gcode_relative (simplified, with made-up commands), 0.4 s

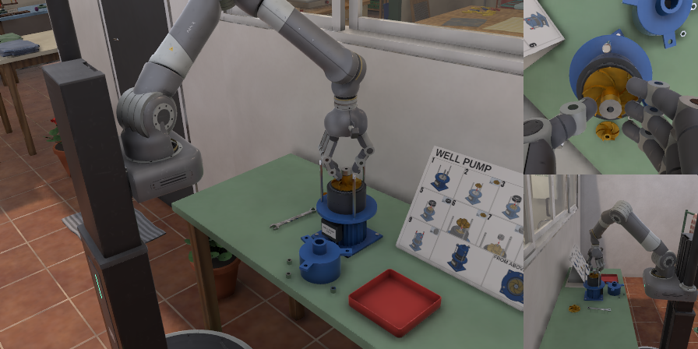R 513 -231 233, 0 0 -100, -88 48 0, 33, tips 0 -29 176, 30 27 178, 0 28 178, -30 27 178. Camera -330 -1245 891, 44 78 -45, 85 -53 -8

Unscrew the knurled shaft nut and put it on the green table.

G91 G1 X0.3 Y0.0 Z0.8 A0.0 B0.0 C0.8 S22.8
M100 (thumb) 0.0 -2.4 0.1
M100 (index) 0.0 -3.4 0.0
M100 (middle) 0.0 -3.4 0.0
M100 (ring) 0.0 -3.4 0.1
